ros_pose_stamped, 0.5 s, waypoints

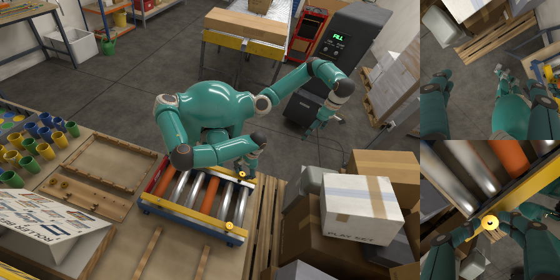R 318 95 146, 1 -2 -100, -92 -40 -1, 31, tips 0 -25 145, 12 22 146, -12 23 146. L 253 418 337, 0 0 -100, 45 -89 0, 126, tips 0 75 145, 12 -74 147, -12 -74 147. Base. Camera 769 -264 930, -64 23 -73, 21 97 12
right_pose: {position: {x: 0.3177, y: 0.0950, z: 0.1459}, orientation: {x: 0.837, y: -0.548, z: 0.010, w: 0.003}}
right_gripper: {position: 0.0305}
right_thumb: {thumb_x: 0.0000, thumb_y: -0.0248, thumb_z: 0.1445}
right_index: {index_x: 0.0115, index_y: 0.0224, index_z: 0.1458}
right_middle: {middle_x: -0.0115, middle_y: 0.0233, middle_z: 0.1460}
left_pose: {position: {x: 0.2531, y: 0.4179, z: 0.3372}, orientation: {x: 0.973, y: 0.230, z: 0.000, w: 0.001}}
left_gripper: {position: 0.1261}
left_thumb: {thumb_x: 0.0000, thumb_y: 0.0751, thumb_z: 0.1454}
left_index: {index_x: 0.0115, index_y: -0.0741, index_z: 0.1465}
left_middle: {middle_x: -0.0115, middle_y: -0.0741, middle_z: 0.1465}
base: {forward: 0.0000, left: 0.0000, turn_left: 0.000}

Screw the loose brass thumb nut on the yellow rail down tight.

right_pose: {position: {x: 0.3180, y: 0.0956, z: 0.1465}, orientation: {x: 1.000, y: 0.017, z: 0.007, w: 0.007}}
right_gripper: {position: 0.0336}
right_thumb: {thumb_x: 0.0000, thumb_y: -0.0253, thumb_z: 0.1450}
right_index: {index_x: 0.0115, index_y: 0.0242, index_z: 0.1462}
right_middle: {middle_x: -0.0115, middle_y: 0.0251, middle_z: 0.1467}
left_pose: {position: {x: 0.2532, y: 0.4180, z: 0.3371}, orientation: {x: 0.973, y: 0.230, z: 0.000, w: 0.001}}
base: {forward: -0.0001, left: 0.0000, turn_left: 0.000}
